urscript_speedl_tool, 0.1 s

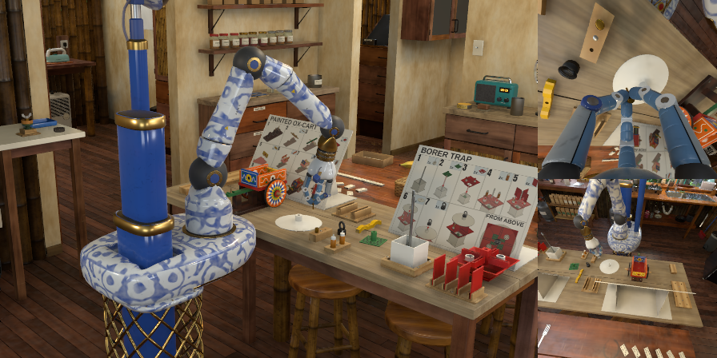R 152 649 1973, -17 97 17, -68 -24 69, 6, tips 0 -6 146, 11 5 147, -13 6 147. Base. Camera 751, 0 28 96, 100 -1 0

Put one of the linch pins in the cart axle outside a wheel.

speedl(in_tool([-0.072, 0.257, 0.023, 0.00, 0.00, 0.00]), a=5)
rq_move(255)
set_thumb([0.000, 0.000, 0.000])
set_index([0.000, 0.000, 0.000])
set_middle([0.000, 0.000, 0.000])
set_base([0.000, 0.000, 0.00])
